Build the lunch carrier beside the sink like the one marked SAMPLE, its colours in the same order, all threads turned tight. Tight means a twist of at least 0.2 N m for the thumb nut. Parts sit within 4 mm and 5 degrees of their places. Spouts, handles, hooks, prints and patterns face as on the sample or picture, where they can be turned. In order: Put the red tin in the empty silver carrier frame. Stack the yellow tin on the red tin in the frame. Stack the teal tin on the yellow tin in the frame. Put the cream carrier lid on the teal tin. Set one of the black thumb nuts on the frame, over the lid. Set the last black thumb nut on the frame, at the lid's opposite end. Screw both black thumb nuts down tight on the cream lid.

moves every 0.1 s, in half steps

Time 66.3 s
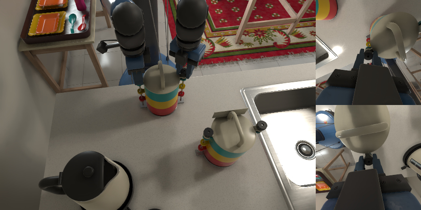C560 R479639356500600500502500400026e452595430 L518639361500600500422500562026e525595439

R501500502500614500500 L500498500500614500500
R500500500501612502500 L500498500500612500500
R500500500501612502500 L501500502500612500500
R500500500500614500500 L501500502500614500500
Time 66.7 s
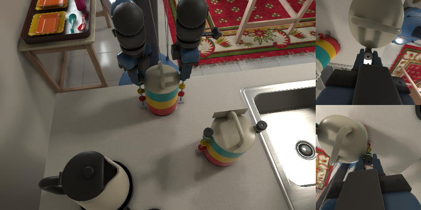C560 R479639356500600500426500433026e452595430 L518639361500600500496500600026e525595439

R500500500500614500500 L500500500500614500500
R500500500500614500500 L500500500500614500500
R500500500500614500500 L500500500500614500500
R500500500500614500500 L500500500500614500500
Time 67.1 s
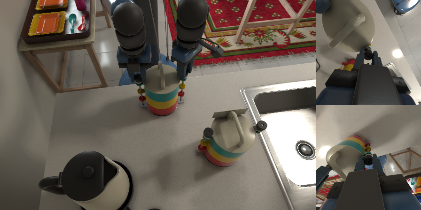C560 R479639356500600500401500513026e452595430 L518639361500600500574500568026e525595439

R500500500500614500500 L500500500500614500500
R500500500500606500500 L500500500500606500500
R500500500500566500500 L500500500500564500500
L500500500500522500500
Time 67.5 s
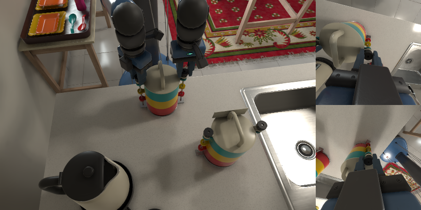C560 R479639356500600500427500568026e452595430 L518639361500600500599500513026e525595439

hold
R500500500500500500500
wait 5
R500500500500498500510 L500502500500498500510
R500500500500494500506 L500502500500494500506
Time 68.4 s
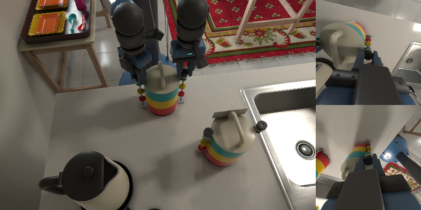C560 R479639356500600500426500567026e452595430 L518639361500600500599500514026e525595439

R500500500500486500500 L500502500500486500500
R500500500500472500500 L500502500500472500500
R500500500500436500500 L500500500500436500500
R500500500500404500500 L500498500500404500500
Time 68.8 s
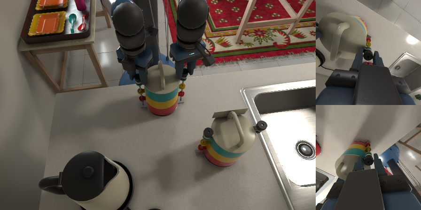C560 R479639356500600500407500537032e452595430 L518639361500600500588500548032e525595439

R500500500500390500500 L498498501500390500500
R500498500500386500500 L498498501500386500500
R498498501500386500500 L500500500500386500500
R498498501500386500500 L500500500500386500500
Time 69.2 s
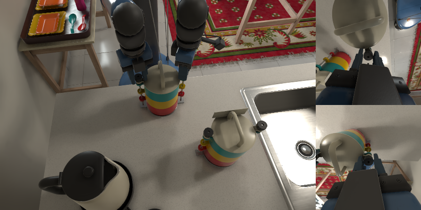C560 R479639356500600500412500453032e452595430 L517639361500600500521500598032e525595439

R500500500500386500500 L501498502502386499500
R501500502500388500500 L501498502500388500500
R501500502500388500500 L500500500500388500500
R500500500500386500500 L498500501500386500500
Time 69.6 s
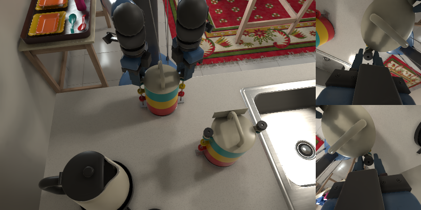C560 R479639356500600500478500402032e452595430 L518639361500600500439500579032e525595439

R500498500500386500500 L498498501500386500500
R498498501500386500500 L500500500500386500500
R498498501500386500500 L500500500500386500500
R500500500500388500500 L501498502500388500500
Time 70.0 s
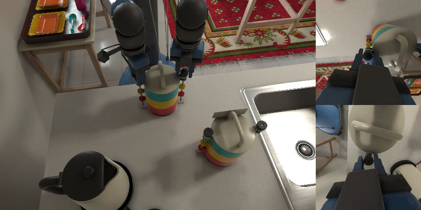C560 R479639356500600500560500420032e452595430 L517639361500600500400500505032e525595439

R500500500500388500500 L501498502500388500500
R501500502500386500500 L500500500500386500500
R500500503500386500500 L500500500500386500500
R498498501499394498500 L498498501500394500500
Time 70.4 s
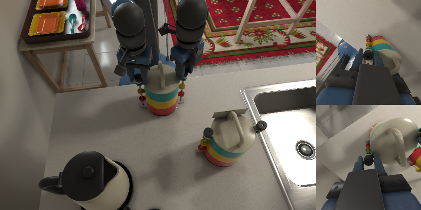C560 R479639356500600500600500493032e452595430 L518639361500600500431500428032e525595439

R500498500499436498500 L498498501500434500500
R500498500500478500500
L500500500
hold
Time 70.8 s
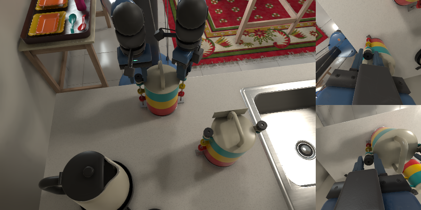C560 R479639356500600500599500513032e452595430 L517639361500600500446500416032e525595439

R500500500500502500488 L501500502500500500488
L501500502500502500500
R501500502500504500500 L500500500500506500500
R501498502500514500500 L500498500500514500500
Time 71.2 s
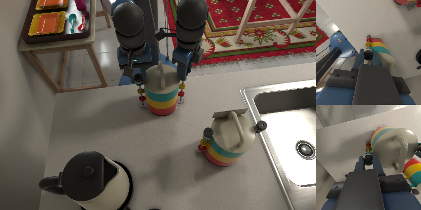C560 R479639356500600500600500509026e452595430 L518639361500600501443501418026e525595439

R500500500500530500500 L500498500498528501500
R500500500500564500500 L500498500498564501493
R500500500500596500493 L500498500500596500504
R500500500500610500504 L500498500500610500500
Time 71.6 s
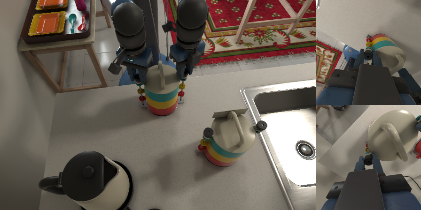C560 R479639356500600500590500455025e452595430 L518639361500600500408500460026e525595439

R500500500500614500500 L500498500500614500500
R500500500500614500500 L500498500500614500500
R500500500500614500500 L498498501500614500500
R500500500500614500500 L498498501500614500500
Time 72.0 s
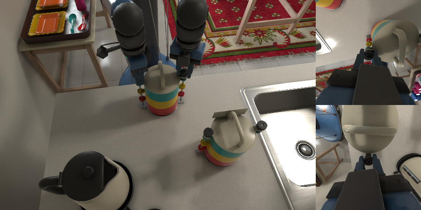C560 R479639356500600500524500403026e452595430 L518639361500600500410500544026e525595439

R501500502500612500500 L498498501500612500500
R501500502500612500500 L498498501500612500500
R501500502500614500500 L498500501500614500500
R500500500500614500500 L498500501500614500500
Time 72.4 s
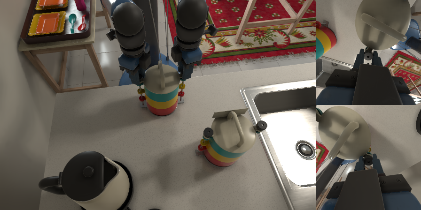C560 R479639356500600500442500419026e452595430 L518639361500600500475500597026e525595439

R500500500500614500500 L498500501500614500500
R500500500500614500500 L498500501500614500500
R500500500500614500500 L498500501500614500500
R500500500500614500500 L498500501500614500500
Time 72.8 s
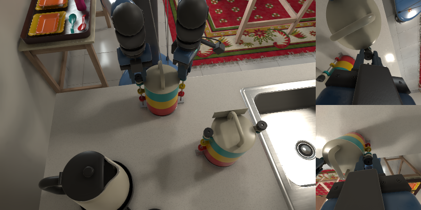C560 R479639356500600500400500492026e452595430 L518639361500600500558500582026e525595439

R500500500500612500500 L498500501500614500500
R500500500500612500500 L498500501500614500500
R500500500500606500500 L498500501500604500500
R500500500500566500500 L498500501500566500500
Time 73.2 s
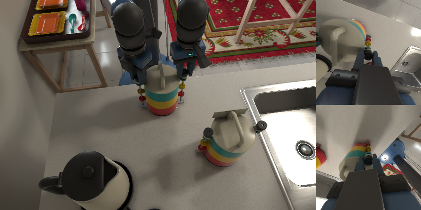C560 R479639356500600500424500565026e452595430 L518639361500600500599500517026e525595439

R500500500500522500500
R500500500500504500500
hold
hold
R500500500500498500510 L498500501502498499510
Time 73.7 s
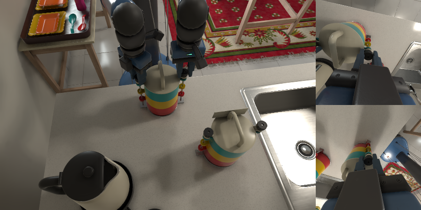C560 R479639356500600500427500568026e452595430 L518639361500600500599500512026e525595439

R500500500500494500506 L498500501502494499506
R500500500500486500500 L498500501500486500500
R500500500500470500500 L498500501500470500500
R498498501500436500500 L501498502500436500500
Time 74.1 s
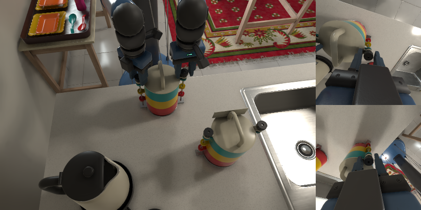C560 R479640356500600500419500559036e452595430 L517639361500600500597500524032e525595439

R498498501500404500500 L501498502500404500500
R500500503500390500500 L501498502500390500500
R501500502500388500500 L500500500500386500500
R500498500500386500500 L500500500500386500500
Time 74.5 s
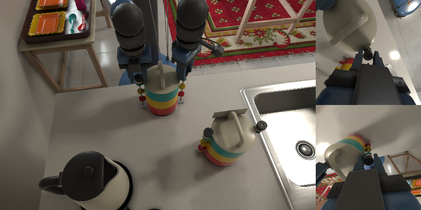C560 R479640356500600500401500484032e452595430 L517639361500600500551500586032e525596439

R500498500500386500500 L500498500500386500500
R500500500500388500500 L500498500500386500500
R500500500500386500500 L500500500500386500500
R498498501500386500500 L500500500500388500500
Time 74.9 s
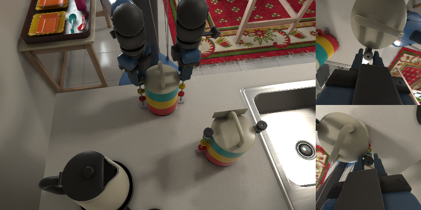C560 R479640356500600500448501414032e452595430 L518639361500600500467500594032e525595439

R498500501500388500500 L500498503500388500500
R500500500500388500500 L500498503500386500500
R501500502499386498500 L500500500500386500500
R501498502499386498500 L500500500500388500500
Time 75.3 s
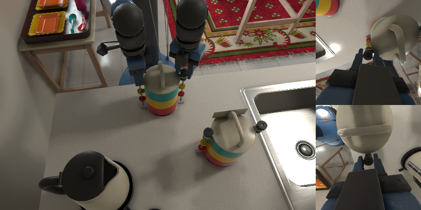C560 R479639356500600500531500405032e452595430 L518639361500600500407500537032e525596439

R498500501500386500500 L500500500500386500500
R500498500498386501500 L500500500500386500500
R500498500500388500500 L500498500500388500500
R500500500500388500500 L501498502500386500500
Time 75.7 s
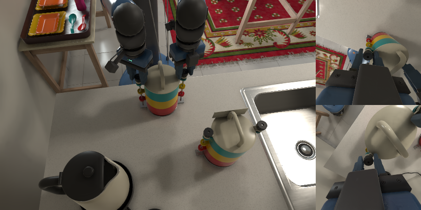C560 R479639356500600500593500462032e452595430 L517639361501600500412501453032e525595439

R500500500500394500500 L501498502500394500500
R500500503500434500500 L498500501498434501500
R498498501500478500500
L500500500500498500500
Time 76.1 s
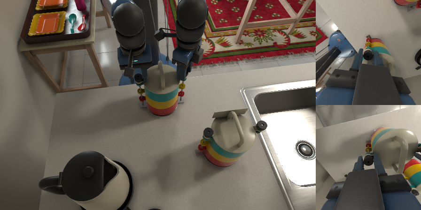C560 R479640356500600500599500512032e452595430 L517639361500600500446500416032e525596439

R500498500
L500498500500500500500
R501500502499500498488 L501498502500500500488
R501500502499502498500 L500500503500502500500
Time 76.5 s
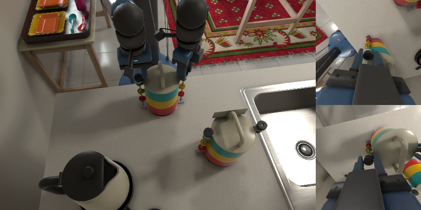C560 R479639356500600500599500512032e452595430 L518639361500600500446500416032e525595439

R500500500500506500500 L498500501500506500500
R500498500500514500500 L500498500500514500500
R500498500500528500500 L500498500500528500500
R500498500500562500500 L500498500500564500500
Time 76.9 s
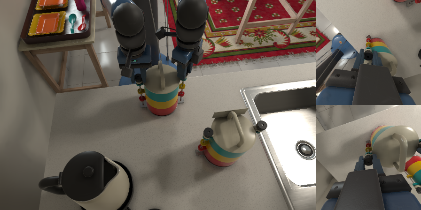C560 R479640356500600500600500500026e452595430 L518639361500600500436500423026e525595439

R500498500500596500500 L498498501500596500493
R500498500500612500493 L498498501500610500504
R500498500500614500504 L498498501500614500500
R500498500500612500500 L500498500500614500500
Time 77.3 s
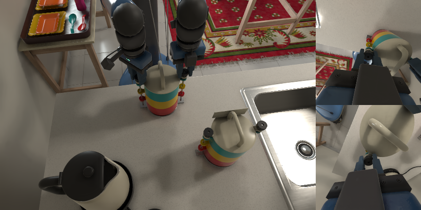C560 R479640356500600500570500429026e452595430 L518639361500600500400500491026e525596439

R501498502500614500500 L500498500500614500500
R501498502500614500500 L500498500500614500500
R500498500500614500500 L498498501500612500500
R500498500500614500500 L498500501500612500500
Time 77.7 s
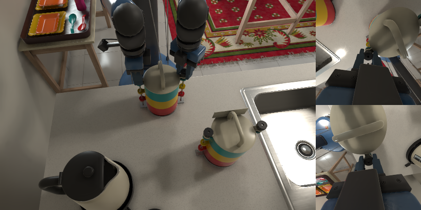C560 R479640356500600500492500400026e452595430 L518639361500600500429500570026e525596439

R500498500500614500500 L498500501500614500500
R501498502500612500500 L498500501500614500500
R501498502500612500500 L498500501500614500500
R500498500500614500500 L498500501500614500500
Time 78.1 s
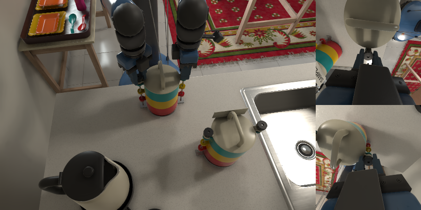C560 R479640356500600500419500441026e452595430 L518639361500600500507500600026e525595439

R500498500500614500500 L498500501500614500500
R500498500500614500500 L498500501500614500500
R500498500500614500500 L498500501500614500500
R500498500500614500500 L498500501500614500500
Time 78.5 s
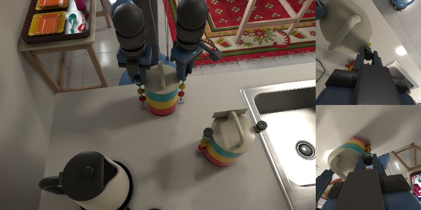C560 R479640356500600500403500524026e452595430 L518639361500600500581500559026e525595439

R501500502500606500500 L498500501500606500500
R500498503500564500500 L498500501500564500500
R500498503500522500500 L498500501500522500500
hold
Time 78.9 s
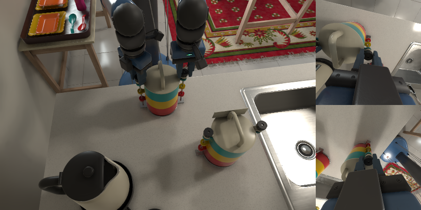C560 R479640356500600500427500568026e452596430 L518639361500600500599500512026e525595439

hold
R500498500500498500510 L500500500500498500510
R500498500500494500506 L500500500500494500506
R500498500500486500500 L500500500500484500500
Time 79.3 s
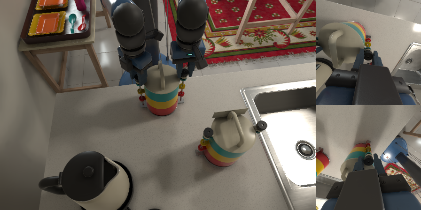C560 R479640356500600500425500566035e452595430 L518639361500600500599500515034e525595439

R500500500500470500500 L498500501500470500500
R498500501500436500500 L500498500500436500500
R498500501500404500500 L501498502500404500500
R500500500500390500500 L501498502500390500500
